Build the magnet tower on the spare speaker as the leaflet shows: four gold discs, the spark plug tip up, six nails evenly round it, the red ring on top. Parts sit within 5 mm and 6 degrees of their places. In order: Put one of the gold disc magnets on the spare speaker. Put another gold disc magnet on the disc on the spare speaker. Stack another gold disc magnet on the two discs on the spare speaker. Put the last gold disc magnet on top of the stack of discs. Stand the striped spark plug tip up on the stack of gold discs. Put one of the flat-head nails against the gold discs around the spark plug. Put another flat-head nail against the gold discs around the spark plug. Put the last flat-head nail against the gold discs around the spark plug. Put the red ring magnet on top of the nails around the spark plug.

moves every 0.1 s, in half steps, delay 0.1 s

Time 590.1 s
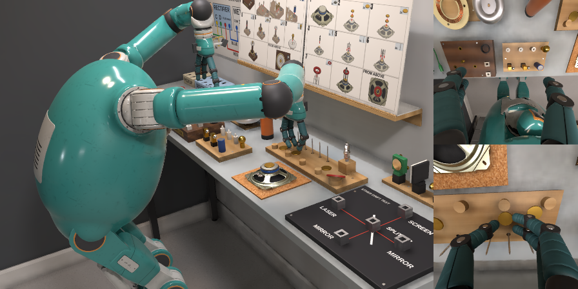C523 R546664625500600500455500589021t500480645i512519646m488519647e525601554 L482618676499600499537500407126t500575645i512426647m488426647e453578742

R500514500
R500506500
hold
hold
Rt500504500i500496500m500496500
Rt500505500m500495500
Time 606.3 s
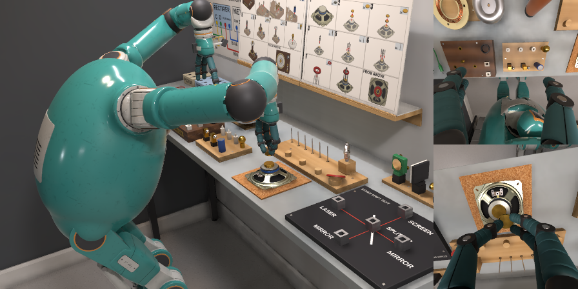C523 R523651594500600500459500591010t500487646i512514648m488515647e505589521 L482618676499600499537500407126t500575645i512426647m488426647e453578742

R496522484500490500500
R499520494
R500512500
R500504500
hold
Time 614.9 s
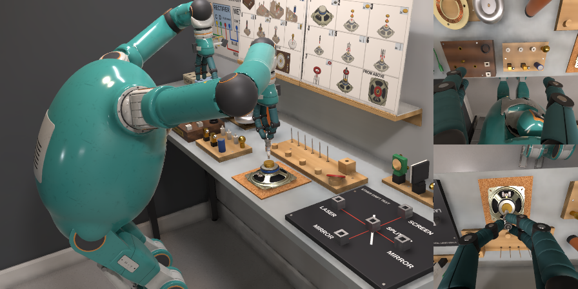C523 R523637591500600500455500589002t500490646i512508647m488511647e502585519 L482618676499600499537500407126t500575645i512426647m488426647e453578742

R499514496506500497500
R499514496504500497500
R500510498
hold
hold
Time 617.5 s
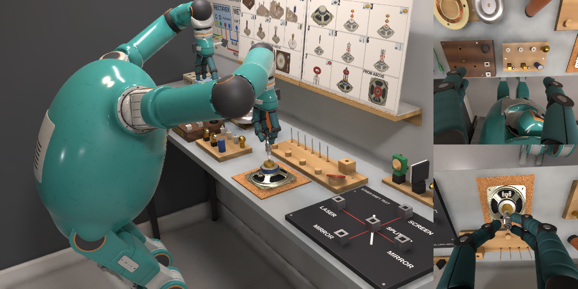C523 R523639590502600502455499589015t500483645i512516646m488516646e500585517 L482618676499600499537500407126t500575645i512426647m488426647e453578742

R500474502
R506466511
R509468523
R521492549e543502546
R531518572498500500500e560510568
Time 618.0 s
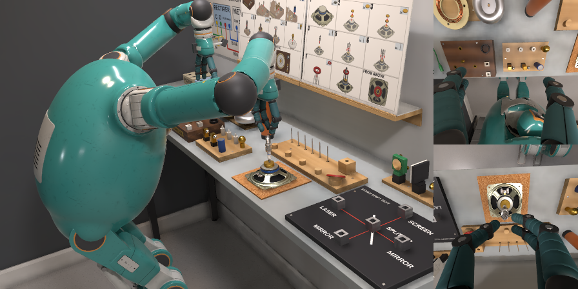C523 R524632594502600503455498589018t500481646i512518647m488517646e505584523 L482618676499600499537500407126t500575645i512426647m488426647e453578742

R535530586e564516580
R535534588e556516583
R535534588500500500500e550520584
R535532586
R537532586500500500500
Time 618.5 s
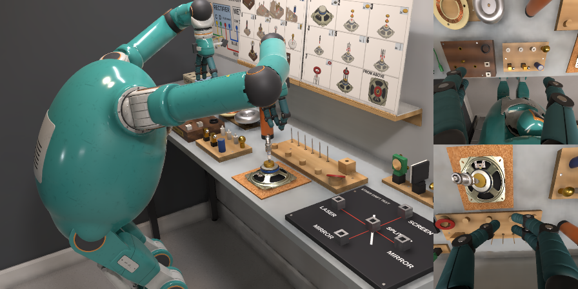C523 R534640617500600501455499589018t500481646i512518647m488517646e521589546 L482618676499600500537500407126t500575645i512426647m488426647e453578742

R537534586
R535534586
R534530582500500498500
R530526570
R524522557500500500500
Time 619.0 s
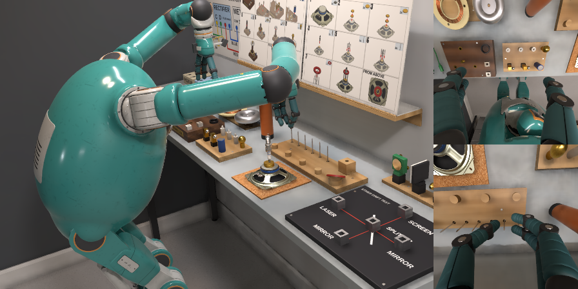C523 R544649640500600500455500589018t500481646i512518647m488517646e527596570 L482618676499600499537500407126t500575645i512426647m488426647e453578742

R516514540
R510508525
R506504511
hold
hold
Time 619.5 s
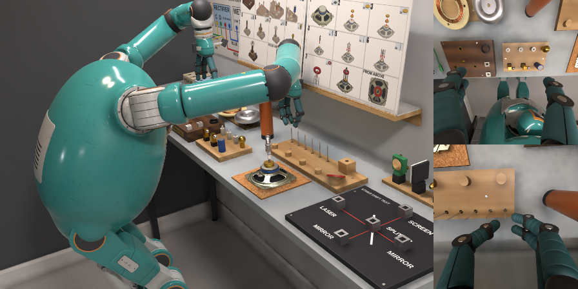C523 R547652648500600500455500589018t500481646i512518647m488517646e527597577 L482618676499600499537500407126t500575645i512426647m488426647e453578742

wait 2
Rt500504501i500496500m500504500
Rm500507502
Rt500505500i500496500
Rt500505499m500507502
Rm500506501
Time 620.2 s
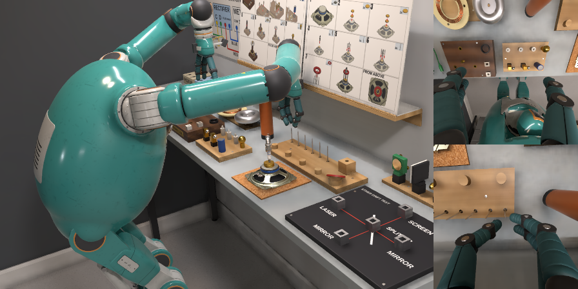C523 R547652648500600500455500589015t500486646i512514647m488523648e527597576 L482618676499600499537500407126t500575645i512426647m488426647e453578742

hold
Rm500505500
Rm500504500
Rm500504500
Rm500504500
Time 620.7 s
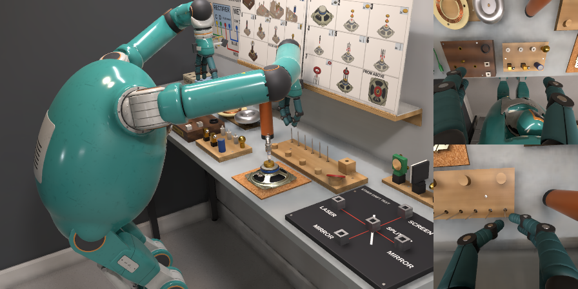C523 R547652648500600500455500589016t500489646i512513647m488530649e527597576 L482618676499600499537500407126t500575645i512426647m488426647e453578742

Rm500504500
Rm500504500
R500502500m500502500
R500516500m500502500e500500500
R500530500m500502500
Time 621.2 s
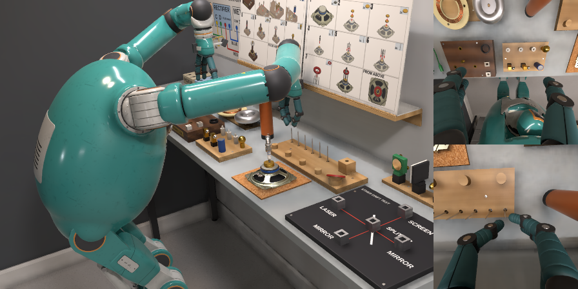C523 R547652648500600500455500589018t500489646i512513647m488534649e527598576 L482618676499600499537500407126t500575645i512426647m488426647e453578742

R500530500
R500524500
R500514500m500502500
hold
hold
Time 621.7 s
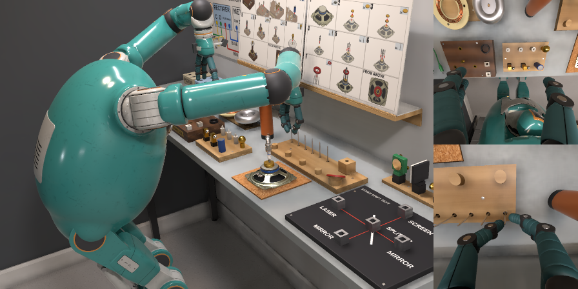C523 R547659648500600500455500589019t500489646i512513647m488537649e528600576 L482618676499600499537500407126t500575645i512426647m488426647e453578742

Rm500502500
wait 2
Rt500503499i500497499m500501499
Rm500501499
Ri500497499m500502500
Rt500502500i500497499m500503500
hold
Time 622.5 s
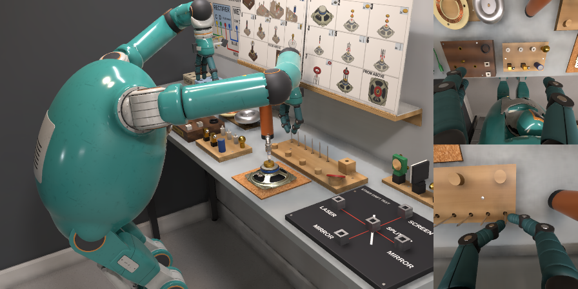C523 R547658648500600500455500589016t500491645i512510646m488539648e528600576 L482618676499600499537500407126t500575645i512426647m488426647e453578742

Ri500497499
Rm500502500
hold
Ri500498500m500502500
hold
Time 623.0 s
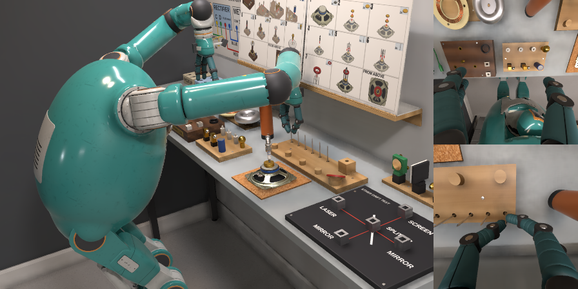C523 R547658648500600500455500589015t500492645i512508645m488542648e528600576 L482618676499600499537500407126t500575645i512426647m488426647e453578742

Ri500498500
Ri500497499m500502500
Rm500501500
hold
R500498500m500501500
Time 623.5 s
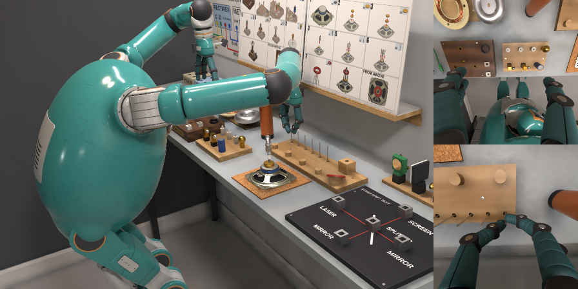C523 R547658648500600500455500589015t500492645i512506645m488544648e528600576 L482618676499600499537500407126t500575645i512426647m488426647e453578742

R500490500
R500482500
R500476500
R500472500
R499464492500502500500
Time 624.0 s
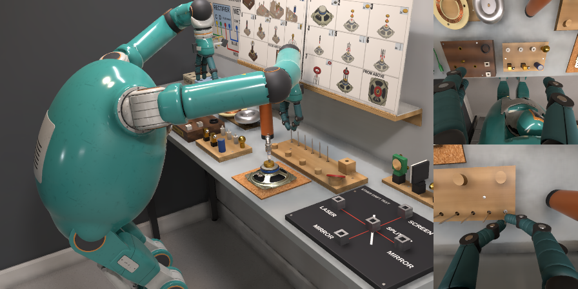C523 R547654648500600500455500589016t500492645i512506645m488544648e527598576 L482618676499600499537500407126t500575645i512426647m488426647e453578742

R495460482500506500500
R491468467500518500500
R487482451500530500500
R485492441498536500500e494486442
R483496438498536500500e491488441
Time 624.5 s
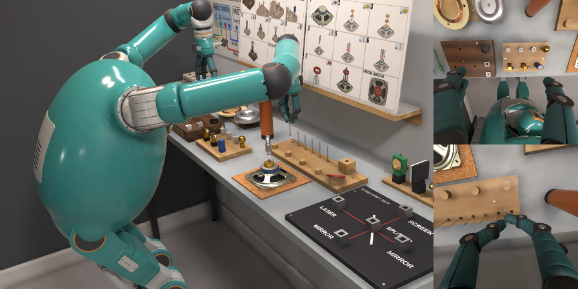C523 R545646640500600500471500596016t500492645i512506645m488544648e526593566 L482618676499600499537500407126t500575645i512426647m488426647e453578742

R483496438500536500500e489490437
R483496436500536502500e484488434
R483494438500536502500e483492440
R483494438500536500500e479488438
R483500438498536500500e477492439
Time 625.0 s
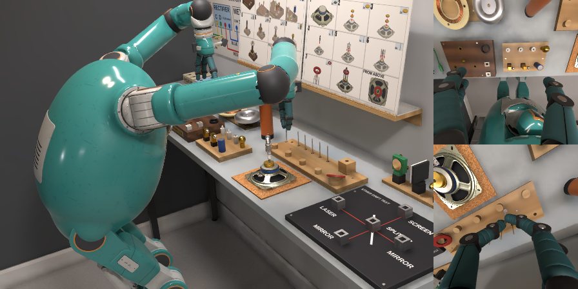C523 R540645622500600500505500600016t500492645i512506645m488544648e522591548 L482618676500600499537500407126t500575645i512426647m488426647e453578742

R483496438500536500500
R483498436500536502500
R483496438500536502500
R483496438498534500500
R483496438498534500500
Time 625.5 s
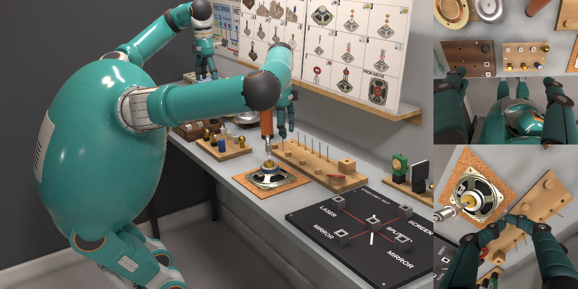C523 R535644605500600501539499592016t500492645i512506645m488544648e513588532 L482618676499600499537500407126t500575645i512426647m488426647e453578742

R485496439500534502500
R486496443500532502500
R488498457498524500500
R492498473498516500500
R498498488500508500500
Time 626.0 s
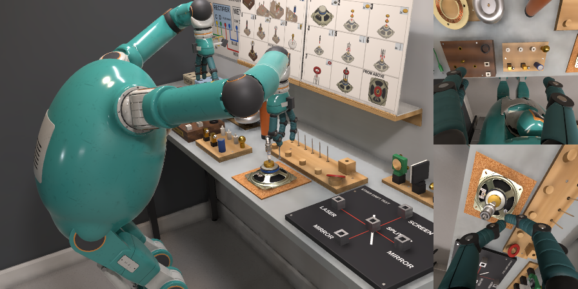C523 R531644590500600500563500578016t500492645i512506645m488544648e504586521 L482618676499600499537500407126t500575645i512426647m488426647e453578742

R499500496
hold
hold
hold
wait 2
R494510501500500498500
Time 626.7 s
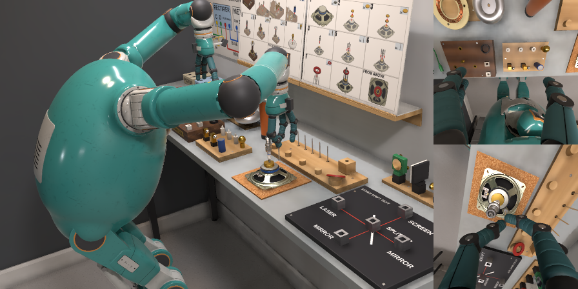C523 R531644589500600500564500576016t500492645i512506645m488544648e503586520 L482618676499600499537500407126t500575645i512426647m488426647e453578742

R490518501498500498500
R490520501
R494516501
R496510501
R496506501
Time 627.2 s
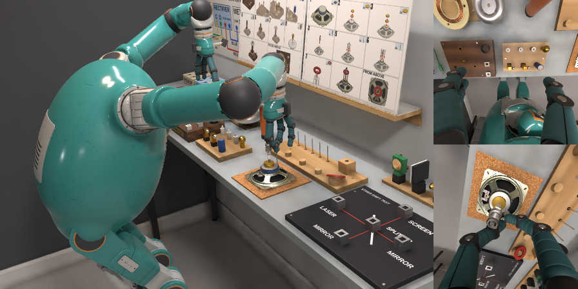C523 R529648590501600499564500577016t500492645i512506645m488544648e504587520 L482618676499600499537500407126t500575645i512426647m488426647e453578742

hold
hold
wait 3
Rt500499500i500501500
R500500500500500498500
hold
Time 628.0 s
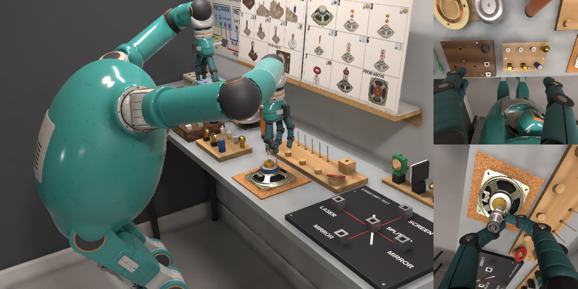C523 R529648590501600499564500576017t500491645i512506645m488544648e504587520 L482618676499600499537500407126t500575645i512426647m488426647e453578742

Rt500499500i500501500
Ri500501500
Ri500501500
Ri500502500
Rt500499500i500502501
Ri500502501
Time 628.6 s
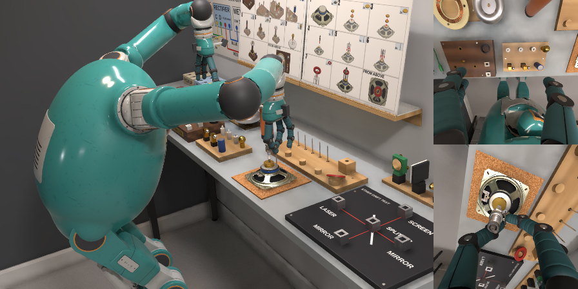C523 R529648590502600499564500576020t500490645i512509646m488544648e504587520 L482618676499600499537500407126t500575645i512426647m488426647e453578742

Ri500502501
hold
Ri500502500
R500498500i500503500m500501499
R504488499
R508478501i500502501
R515468504500498500500m500502500
R520468511500492500500m500503500
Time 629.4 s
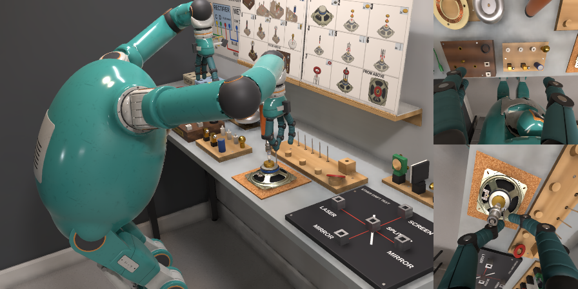C523 R531644590502600499564500577022t500489645i512513647m488545647e504586521 L482618676499600499537500407126t500575645i512426647m488426647e453578742

R522484529500480502500
R523500547500468502500e537504543
R522508555500464500500m500502499e540506551
R522510555500464500500e537510549
R522510553500462500500e533508550
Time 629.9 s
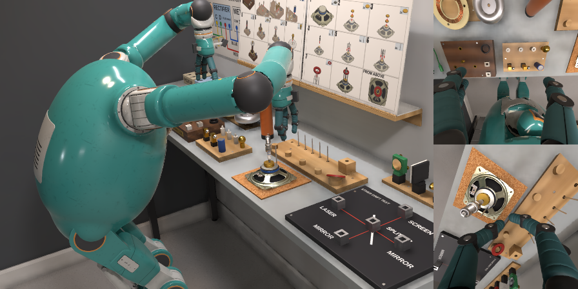C523 R537643602501600499540500591024t500490645i512513647m488548647e513588532 L482618676499600499537500407126t500575645i512426647m488426647e453578742

R522510555500462500500e531508550
R522510555500464500500e532512552
R522510555502464500500
R522512555502462500500
R522510555500462500500
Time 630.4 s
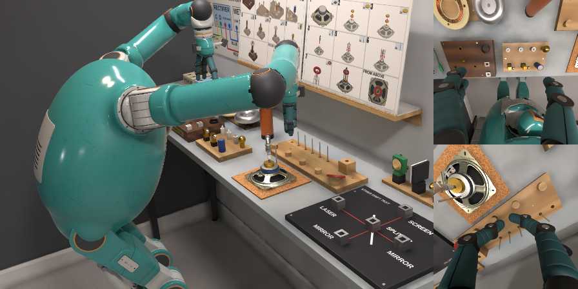C523 R543646617500600500505500600024t500490645i512513647m488549646e521591546 L482618676499600499537500407126t500575645i512426647m488426647e453578742

R520510556500464500500
R520510558502464498500
R522508557502462498500
R522508555500462500500
R519514550500464500500
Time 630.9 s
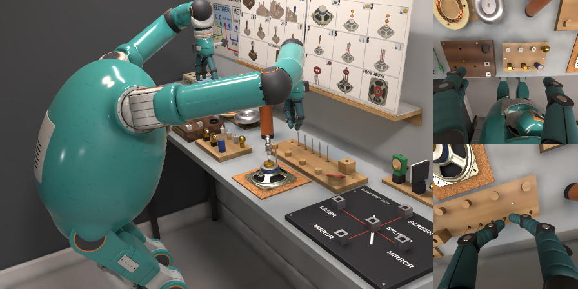C523 R549648633500600500470500595024t500490645i512513647m488549646e526595562 L482618676499600499537500407126t500575645i512426647m488426647e453578742

R516520544500466500500
R512532529500480500500
R506542515
R503538506
R500526500e499504496
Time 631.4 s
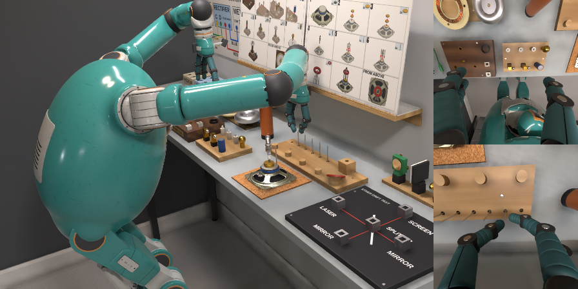C523 R552657640500600500455500589024t500490645i512513647m488549646e527600570 L482618676499600499537500407126t500575645i512426647m488426647e453578742

R500514500
hold
R500500500
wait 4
R500500498
R498500498
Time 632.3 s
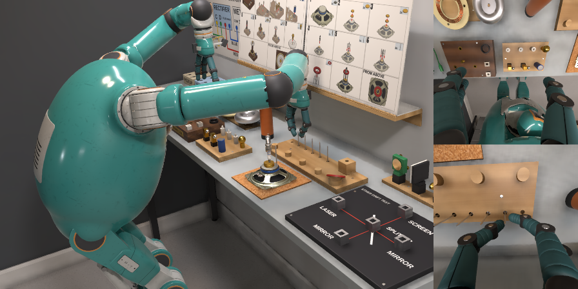C523 R552658640500600500455500589024t500490645i512513647m488549646e527600570 L482618676499600499537500407126t500575645i512426647m488426647e453578742

hold
hold
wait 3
Rt500503500i500497499
hold
Rt500503499i500497499
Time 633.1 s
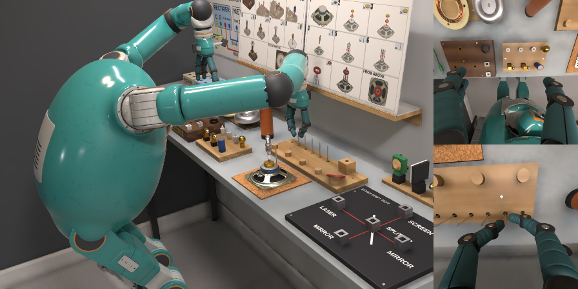C523 R552659640500600500455500590021t500491645i512511646m488549646e527600569 L482618676499600499537500407126t500575645i512426647m488426647e453578742

Ri500497499
Ri500497499
hold
Ri500498499
Ri500498499
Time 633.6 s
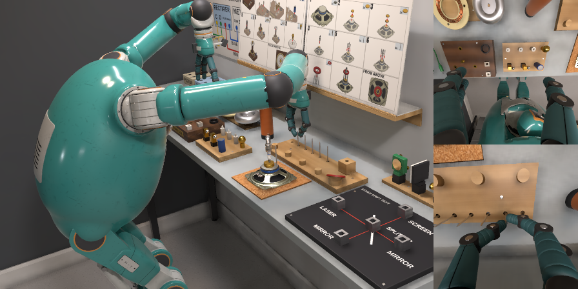C523 R552659640500600500455500590018t500493644i512508645m488549646e527600569 L482618676499600499537500407126t500575645i512426647m488426647e453578742

hold
Ri500498500
hold
hold
Rt500501500
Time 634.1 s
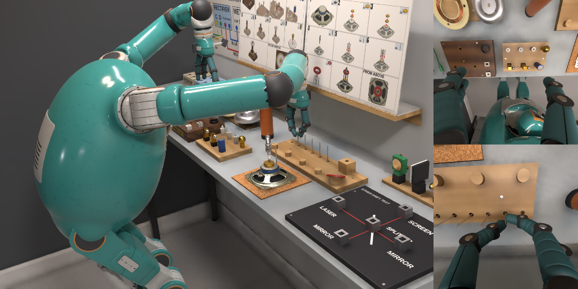C523 R552659640500600500455500590018t500493644i512507645m488549646e527600569 L482618676499600499537500407126t500575645i512426647m488426647e453578742

R500498500i500498499
R500490500
R500482500
R500478500i500498499
R500474498500498500500t500500501
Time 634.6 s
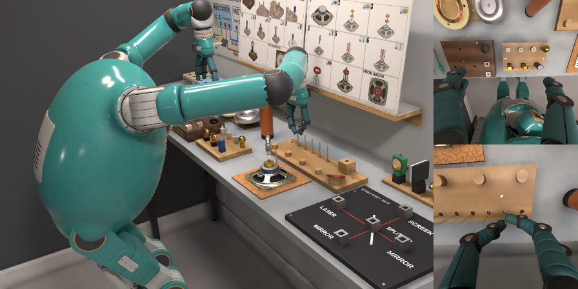C523 R552655640500600500455500589018t500493645i512507645m488549646e527598569 L482618676499600499537500407126t500575645i512426647m488426647e453578742

R497460490500496500500
R493450477500494500500
R481452450500482500500
R471462425500472502500
R467468412500466502500
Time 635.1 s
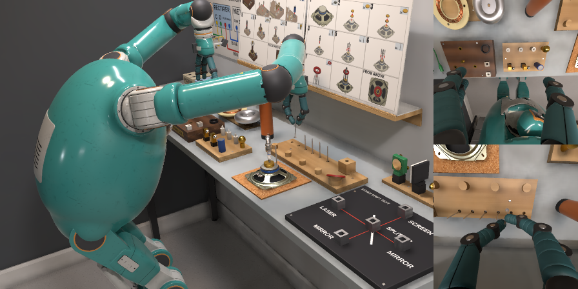C523 R548644629500600500444500583018t500492646i512506645m488549646e525593558 L482618676499600499537500407126t500575645i512426647m488426647e453578742

R464470408500466500500
R464470408498466500500e464478408
R464470408498466502500e457476413
R464470408500466502500e452480418
R466470408500466502500e446484419
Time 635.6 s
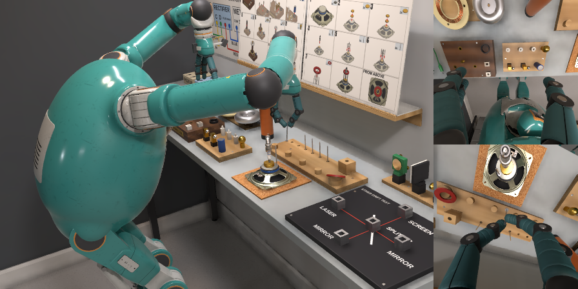C523 R538635604501600501420500560018t500492646i512506645m488549646e514587533 L482619676499600499537500407126t500575645i512426647m488426647e453578742

R467472412498468502500e440480424
R466478418498468502500
R469500438498466502500
R472526460500466500500
R480546487500470500500
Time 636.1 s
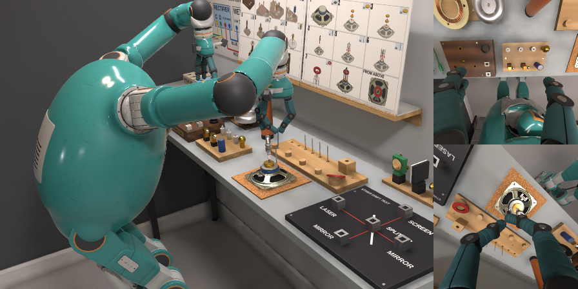C523 R529634585500600500405500531018t500492646i512506645m488549646e499584517 L482618676499600499537500407126t500575645i512426647m488426647e453578742

R485554506500476502500
R490544512500484502500
R495528507500490500500
R498514502
R498504500
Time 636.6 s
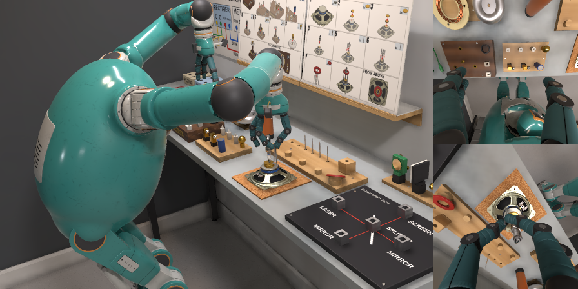C523 R526644586500600500402500518018t500492646i512506645m488549646e500586516 L482618676499600499537500407126t500575645i512426647m488426647e453578742

hold
hold
hold
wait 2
R499510504503500493500
R495518509509500491500
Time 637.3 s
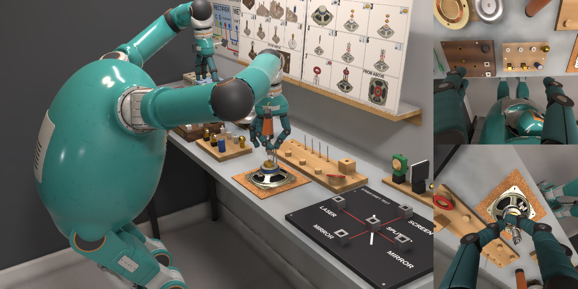C523 R526644586501600501402501518018t500492646i512506645m488549646e499586516 L482618676499600499537500407126t500575645i512426647m488426647e453578742

R495518507507500493500
R496512503
R498508502
R499506504
hold
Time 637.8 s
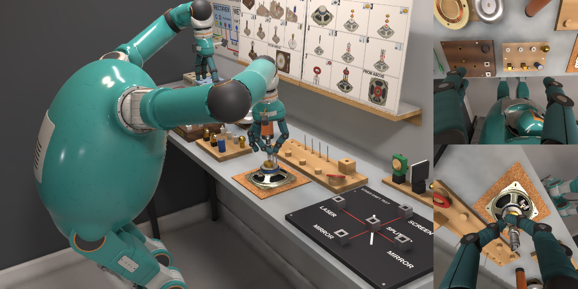C523 R525648588505600504402504518018t500492646i512506645m488549646e498586515 L482618676499600499537500407126t500575645i512426647m488426647e453578742

hold
hold
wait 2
Rt500499500i500501500
hold
hold
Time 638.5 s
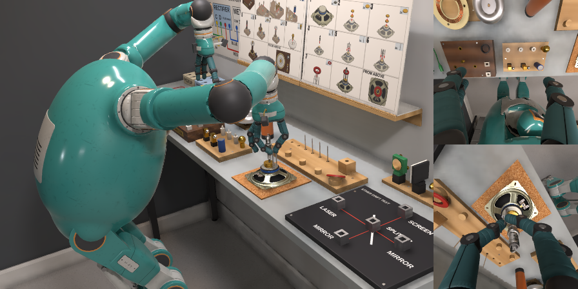C523 R525648588505600504402504518019t500492646i512507645m488549646e498586515 L482618676499600499537500407126t500575645i512426647m488426647e453578742

Rt500499500i500501500
Ri500501500
Ri500502500
Rt500499500i500502501
Ri500502501
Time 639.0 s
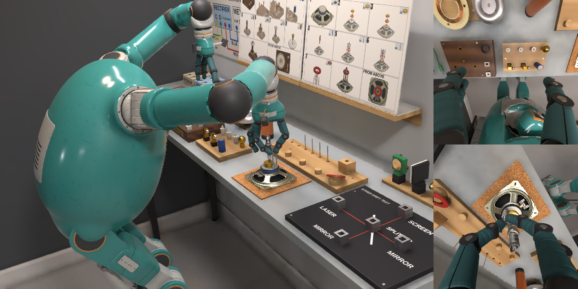C523 R525648588505600504402504518021t500490646i512508645m488549646e498586515 L482618676499600499537500407126t500575645i512426647m488426647e453578742

Ri500502501
Ri500502501
Ri500502501
Ri500502501
R500498500i500502500
R502490498i500502500
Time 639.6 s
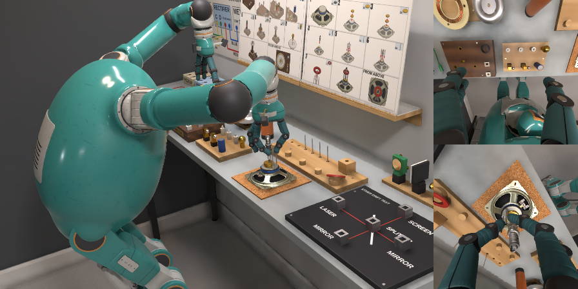C523 R525648588505600504402504518023t500490646i512512646m488549646e498586515 L482618676499600499537500407126t500575645i512426647m488426647e453578742

R503478493
R509466491500502500500
R515456492498506500500
R530450510498516502500
R543452530500528502500
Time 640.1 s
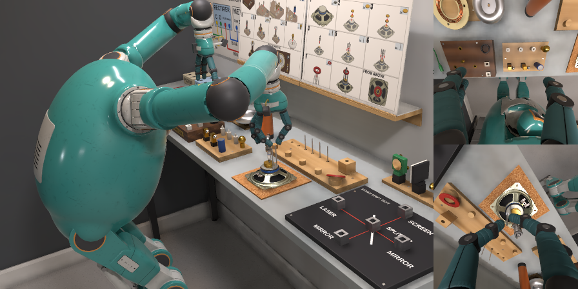C523 R529637587505600504403504524024t500490646i512513646m488549646e499585516 L481618676500600499537500407126t500575645i512426647m488426647e453578742

R547464544498534502500
R546476550498534502500
R543496556498534500500e549504560
R539516561498536500500
R535528564500534502500
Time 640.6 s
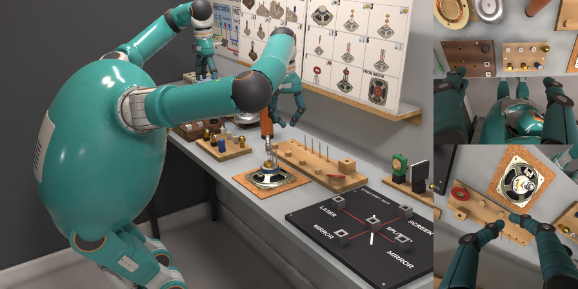C523 R541633602503600501416502554024t500490646i512513646m488549646e513587532 L482618676499600499537500407126t500575645i512426647m488426647e453578742

R534536566500534502500
R532538566500534500500
R532536568500534500500
R532536568500534502500
R532538566500534502500
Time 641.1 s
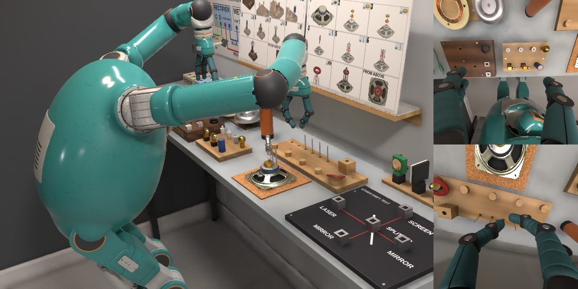C523 R550643620501600500438500578024t500490646i512513646m488549646e523593551 L482618676499600499537500407126t500575645i512426647m488426647e453578742

R531540558500532500500e517514560
R526544551500528500500
R515544532500516500500
R506546511
R502534502
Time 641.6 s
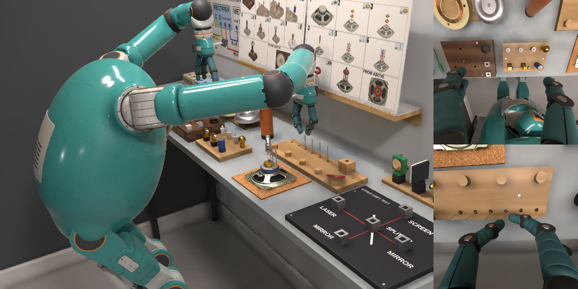C523 R556655631500600500455500589024t500490646i512513646m488549646e527599563 L482619676499600499537500407126t500575645i512426647m488426647e453578742

R500524500
R500512500
hold
hold
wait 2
Rt500503498i500497499
